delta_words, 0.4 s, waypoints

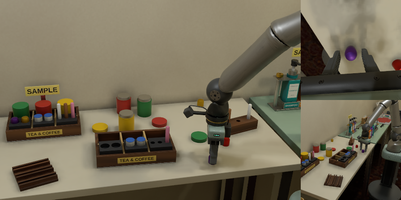R 209 726 1098, 0 100 0, 11 0 99, 45. Camera 1573, 1 44 90, 100 -2 0

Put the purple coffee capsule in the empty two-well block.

R up 1 tipaway 0 close 21
